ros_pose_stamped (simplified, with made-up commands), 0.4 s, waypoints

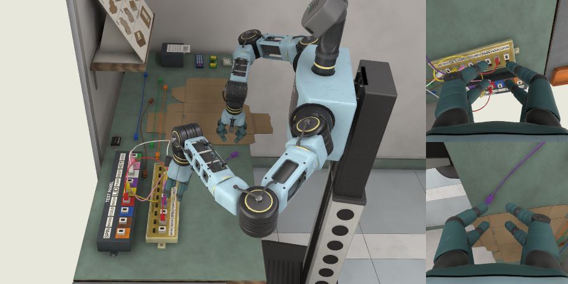R 317 -121 114, 4 -14 -99, 100 4 4, 28, tips 19 -22 131, 19 22 131, -19 22 131, -19 -22 131. L 436 260 183, 15 -1 -99, 10 100 0, 28, tips 18 22 131, 19 -22 131, -19 -22 131, -19 22 131. Base. Camera 210 1192 1173, 10 -76 -64, -99 -16 4
right_pose: {position: {x: 0.3168, y: -0.1209, z: 0.1141}, orientation: {x: 0.690, y: 0.720, z: -0.036, w: 0.065}}
right_gripper: {position: 0.0276}
right_thumb: {thumb_x: 0.0186, thumb_y: -0.0219, thumb_z: 0.1311}
right_index: {index_x: 0.0186, index_y: 0.0219, index_z: 0.1309}
right_middle: {middle_x: -0.0186, middle_y: 0.0223, middle_z: 0.1311}
right_ring: {ring_x: -0.0186, ring_y: -0.0221, ring_z: 0.1311}
left_pose: {position: {x: 0.4356, y: 0.2602, z: 0.1832}, orientation: {x: 0.048, y: 0.996, z: -0.004, w: 0.075}}
left_gripper: {position: 0.0283}
left_thumb: {thumb_x: 0.0181, thumb_y: 0.0222, thumb_z: 0.1311}
left_index: {index_x: 0.0186, index_y: -0.0222, index_z: 0.1311}
left_middle: {middle_x: -0.0186, middle_y: -0.0218, middle_z: 0.1310}
left_ring: {ring_x: -0.0186, ring_y: 0.0218, ring_z: 0.1310}
base: {forward: 0.0000, left: 0.0000, turn_left: 0.000}

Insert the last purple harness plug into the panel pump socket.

right_pose: {position: {x: 0.2937, y: -0.1544, z: 0.0704}, orientation: {x: 0.812, y: 0.576, z: -0.079, w: 0.055}}
right_gripper: {position: 0.0283}
right_thumb: {thumb_x: 0.0186, thumb_y: -0.0221, thumb_z: 0.1317}
right_index: {index_x: 0.0186, index_y: 0.0220, index_z: 0.1309}
right_middle: {middle_x: -0.0186, middle_y: 0.0224, middle_z: 0.1311}
right_ring: {ring_x: -0.0186, ring_y: -0.0229, ring_z: 0.1313}
left_pose: {position: {x: 0.4356, y: 0.2599, z: 0.1832}, orientation: {x: 0.048, y: 0.996, z: -0.003, w: 0.075}}
left_gripper: {position: 0.0279}
left_thumb: {thumb_x: 0.0180, thumb_y: 0.0217, thumb_z: 0.1310}
left_index: {index_x: 0.0186, index_y: -0.0223, index_z: 0.1311}
left_middle: {middle_x: -0.0186, middle_y: -0.0213, middle_z: 0.1309}
left_ring: {ring_x: -0.0186, ring_y: 0.0214, ring_z: 0.1304}
